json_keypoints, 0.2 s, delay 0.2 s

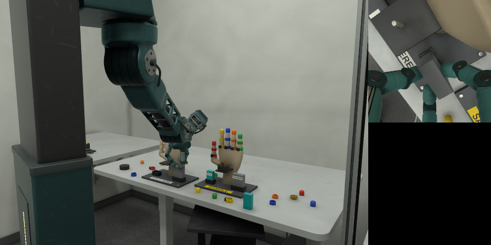R 497 392 86, 6 22 -97, 69 -72 -12, 23, tips 0 -18 150, 22 12 153, -15 8 150. Base. Camera -257 -669 459, 59 79 -14, 80 -60 0
{"arm": {"points": [489.8, 366.0, 203.2, 481.6, 407.3, 88.7, 511.4, 376.4, 83.6], "thumb": [0.0, -17.7, 150.4], "index": [21.6, 12.5, 152.7], "middle": [-14.7, 8.5, 150.0]}, "base": [0.0, 0.0, 0.000]}

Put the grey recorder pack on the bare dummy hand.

{"arm": {"points": [488.4, 366.7, 193.7, 485.3, 402.8, 78.4, 504.9, 382.4, 75.0], "thumb": [0.0, -12.2, 147.5], "index": [6.4, 3.6, 145.2], "middle": [-6.6, 4.2, 145.9]}}
